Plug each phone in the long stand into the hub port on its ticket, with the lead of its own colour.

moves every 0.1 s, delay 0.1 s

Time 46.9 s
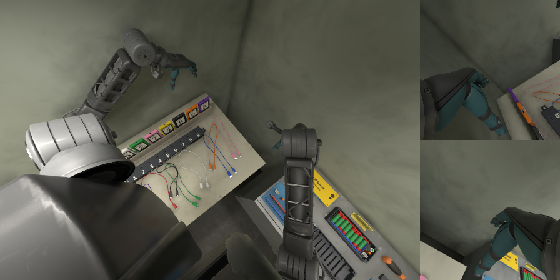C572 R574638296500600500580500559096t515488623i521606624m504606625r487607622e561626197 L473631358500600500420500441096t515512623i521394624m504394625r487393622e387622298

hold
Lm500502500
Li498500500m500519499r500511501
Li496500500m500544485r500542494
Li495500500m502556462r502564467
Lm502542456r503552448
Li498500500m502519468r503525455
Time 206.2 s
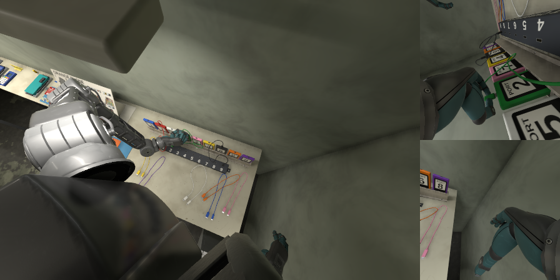C572 R557680197499600499581501559096t515488623i521606624m504606625r487607622e474618119 L462700329542529586409511541000t516464606i518443608m506455563r490457556e388605320

L498505498502486500500
L497505497506490499500
L497504497508497499500
L497504497508504499500
L497504499503508500500
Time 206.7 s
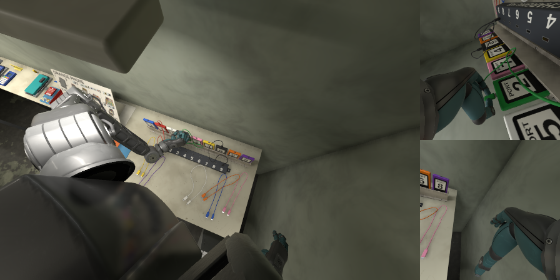C572 R557680197499600499581501559096t515488623i521606624m504606625r487607622e474618119 L462700328529522593404510527000t516464606i518443608m506455563r490457556e388611316

L498503500498508501500t506483490
L498503501496506502500
L498504499
hold
hold
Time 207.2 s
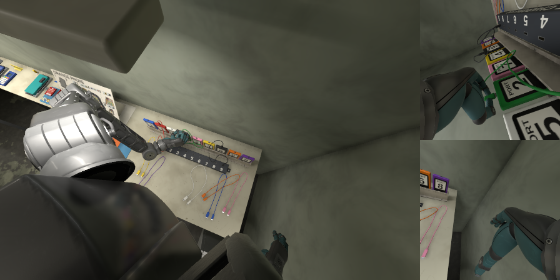C572 R557680197499600499581501559096t515488623i521606624m504606625r487607622e474618119 L462700329538523590407510536000t516464606i518443608m506455563r490457556e388608318

hold
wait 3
Lt506481488i504518488
L498505499499500502500i504519488
L498506500499500503500t506480488
L498506499498500503500
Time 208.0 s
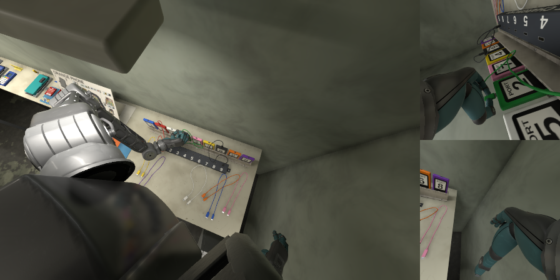C572 R557680197499600499581501559096t515488623i521606624m504606625r487607622e474618119 L462700329537524590407510536000t517464606i519443608m506455563r490457556e388607318

L498506499498499503500
L498505499499499503500
L498505499499500503500
hold
hold
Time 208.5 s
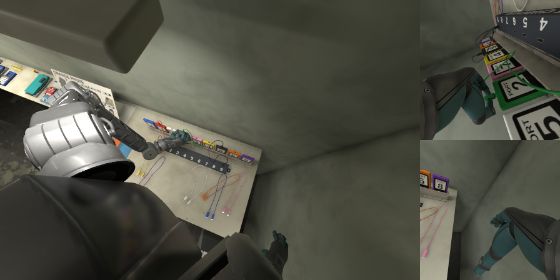C572 R557680197499600499581501559096t515488623i521606624m504606625r487607622e474618119 L462700329536528589407507535000t516464606i519443608m506455563r490457556e388606319

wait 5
Lt507479487i505520487
L497506499500500500500
L497507499500498499500t507479486
L497507499499496499500
L497507499499494499500t504480487i505521486
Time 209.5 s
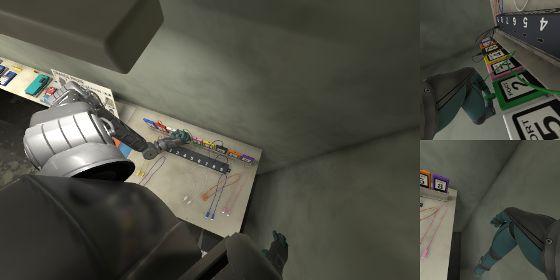C571 R557680197499600499581501559096t515488623i521606624m504606625r487607622e474618119 L462701329535527590406508534000t516464605i518443608m506455563r490457556e388607318

L497507498498492499500
L497507498500493499500
L497505498503498499500
L496505499505504499500
L496505499505511499500
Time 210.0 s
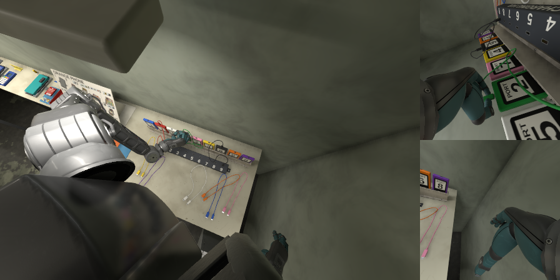C572 R557680197499600499581501559096t515488623i521606624m504606625r487607622e474618119 L462701329529526592404511526000t514463605i519443608m506455563r490457556e388610316

L497505500502513500500
L497505500499510502500
L497505500497503502500
L498505500498495501500
L498506500499491501500
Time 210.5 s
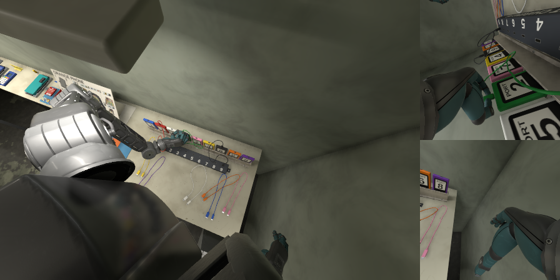C572 R557680197499600499581501559096t515488623i521606624m504606625r487607622e474618119 L462701329540525588408512538000t514463605i518443608m506455563r490457556e388609318

L497506499
hold
hold
Lt507479486i505522484
L497506500499498502500t508478485i506523483
L497506500497497502500
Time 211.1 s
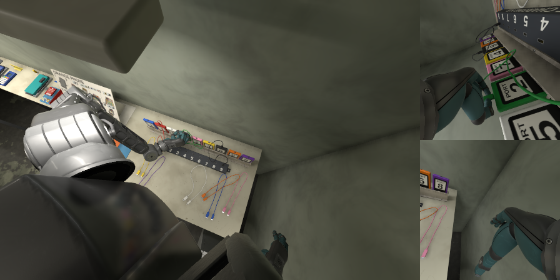C572 R557680197499600499581501559096t515488623i521606624m504606625r487607622e474618119 L462702329534525591406512532000t514463605i518443608m506455563r490457556e388610316

L497506499499500501500t507478485
L496506498503505500500
hold
L497506499501500501500
L497506499499497502500
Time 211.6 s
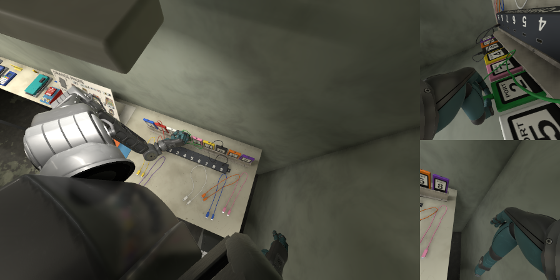C572 R557680197499600499581501559096t515488623i521606624m504606625r487607622e474618119 L462702329536524590407512534000t514463605i518443608m506455563r490457556e388610316

L497506499
hold
hold
L500501501t506482489i504519487
L500501502t503493496i502508496
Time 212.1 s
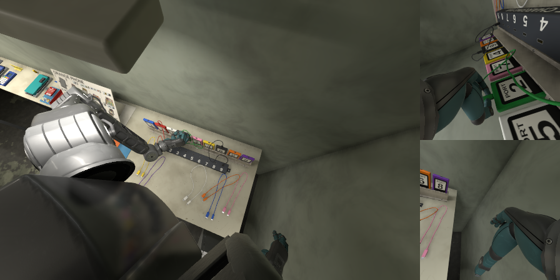C572 R557680197499600499581501559096t515488623i521606624m504606625r487607622e474618119 L462702329533526591406512531000t513463605i518443608m506455563r490457556e388610316

L500501502t500501500i500499500
L499501502t499503500i499497500
L499500501t499505500i499496500
L499499500t502509501i499492499m500501505r500501504
Lt503506501i499492499m500501506r500502506
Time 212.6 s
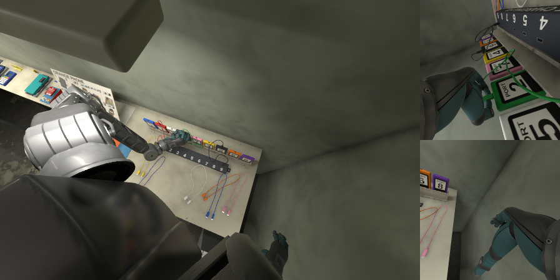C572 R557679197499600499581501559096t515488623i521606624m504606625r487607622e474618119 L462702329533526591406511531005t513467605i518439608m506455563r490457556e388609317

Li499495500m500499507r500503507
Lt503500500i500500501m500500506r500501505
Lm500500505r500500504
Lm500501504
hold
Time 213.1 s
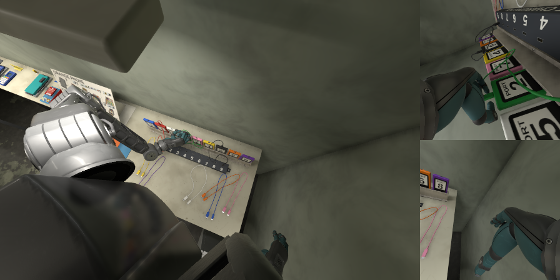C572 R557680197499600499581501559096t515488623i521606624m504606625r487607622e474618119 L462701329533526591406510531012t517472606i518434608m506456573r490460565e388609317

hold
hold
L499499496
L497497491500501500500
L495496486500503500500
L494496485499505500500
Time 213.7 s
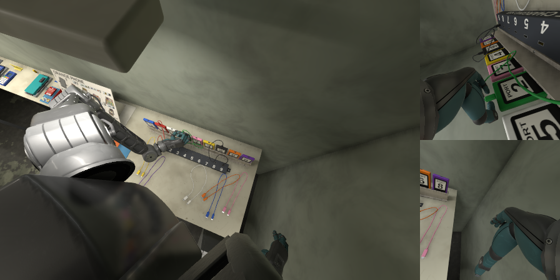C572 R557680197499600499581501559096t515488623i521606624m504606625r487607622e474618119 L461700326535526590406511533011t517472606i518434608m506457574r490459566e387608317

L495497487498510501500
L495498491497516503500t500502500i500498499
L496498494496519504500
L496499493496519505500
L496499491496519505500
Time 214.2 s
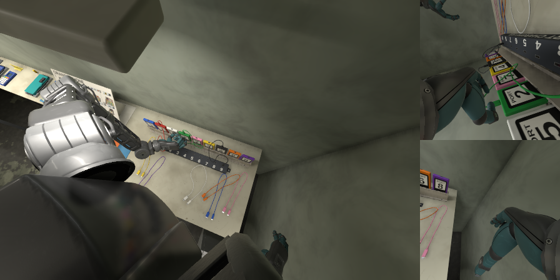C572 R557680197499600499581501559096t515488623i521606624m504606625r487607622e474618119 L459699320555533577417508556014t517474606i518432607m506457574r490459566e387600322

L497499490496519505500
L497499490496519506500
L498500488496518508500
L498500486496518509500
L499501484496518509500
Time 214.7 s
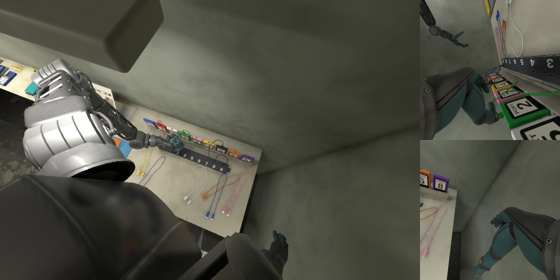C572 R557680197499600499581501559096t515488623i521606624m504606625r487607622e474618119 L458699313572545553439505579014t517474606i518432607m506457574r490459566e388591329

L500502481496517510500
L501502479497516512500
L502503475497515513500
L502505471497513514500
L504507466496511516500
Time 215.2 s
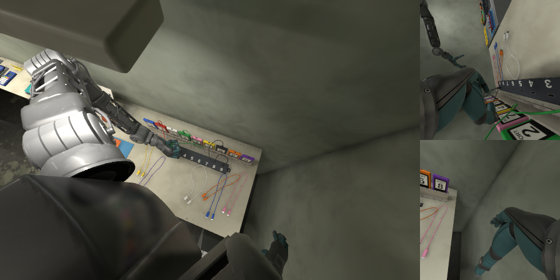C572 R557680197499600499581501559096t515488623i521606624m504606625r487607622e474618119 L458702300572563529463499593014t517474606i518432607m506457574r490459566e390586332

L506509462496509518500
L508511459495505519500
L508513457495502519500
L509514456494498519500
L509515457494495518500
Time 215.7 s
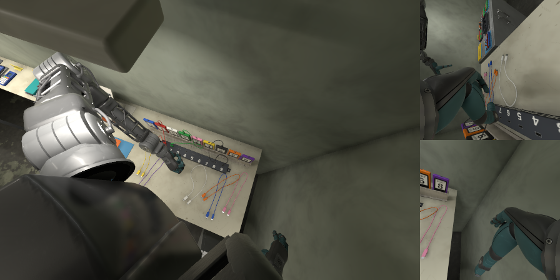C572 R557680197499600499581501559096t515488623i521606624m504606625r487607622e474618119 L461708279550584518471496596014t517474606i518432607m506457574r490459566e390594329

L508515459493492517500
L507516464493490516500e486537460
L508515469492489515500e491534462
L507515471492488514500e496531465
L507515474492487513500
